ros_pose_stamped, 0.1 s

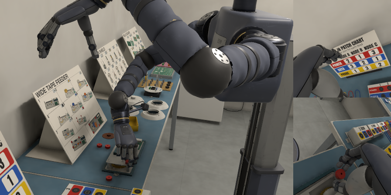R 382 -9 50, 0 -1 -100, -29 96 -1, 25, tips 15 27 124, 24 67 125, 6 67 125, -9 40 66, -21 39 59. L 560 254 503, 0 0 -100, -100 0 0, 96, tips 15 12 123, 21 -106 124, 4 -106 125, -13 -107 122, -28 -104 102. Base. Camera 475 1068 699, -12 -93 -35, -99 10 7
right_pose: {position: {x: 0.3820, y: -0.0090, z: 0.0499}, orientation: {x: -0.147, y: 0.989, z: -0.004, w: 0.001}}
right_gripper: {position: 0.0255}
right_thumb: {thumb_x: 0.0147, thumb_y: 0.0270, thumb_z: 0.1240}
right_index: {index_x: 0.0237, index_y: 0.0674, index_z: 0.1253}
right_middle: {middle_x: 0.0065, middle_y: 0.0674, middle_z: 0.1255}
right_ring: {ring_x: -0.0095, ring_y: 0.0400, ring_z: 0.0657}
right_little: {little_x: -0.0211, little_y: 0.0387, little_z: 0.0591}
left_pose: {position: {x: 0.5603, y: 0.2538, z: 0.5025}, orientation: {x: -0.707, y: 0.707, z: 0.000, w: 0.000}}
left_gripper: {position: 0.0960}
left_thumb: {thumb_x: 0.0151, thumb_y: 0.0120, thumb_z: 0.1231}
left_index: {index_x: 0.0211, index_y: -0.1057, index_z: 0.1242}
left_middle: {middle_x: 0.0040, middle_y: -0.1062, middle_z: 0.1253}
left_ring: {ring_x: -0.0125, ring_y: -0.1069, ring_z: 0.1215}
left_little: {little_x: -0.0281, little_y: -0.1044, little_z: 0.1022}
base: {forward: 0.0000, left: 0.0000, turn_left: 0.000}

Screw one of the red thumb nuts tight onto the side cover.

right_pose: {position: {x: 0.3823, y: -0.0082, z: 0.0506}, orientation: {x: -0.350, y: 0.937, z: -0.003, w: 0.002}}
right_thumb: {thumb_x: 0.0149, thumb_y: 0.0273, thumb_z: 0.1239}
right_index: {index_x: 0.0236, index_y: 0.0675, index_z: 0.1253}
right_ring: {ring_x: -0.0096, ring_y: 0.0400, ring_z: 0.0652}
right_little: {little_x: -0.0209, little_y: 0.0387, little_z: 0.0592}
left_pose: {position: {x: 0.5601, y: 0.2540, z: 0.5027}, orientation: {x: -0.707, y: 0.707, z: -0.001, w: 0.001}}
base: {forward: 0.0000, left: -0.0001, turn_left: 0.000}
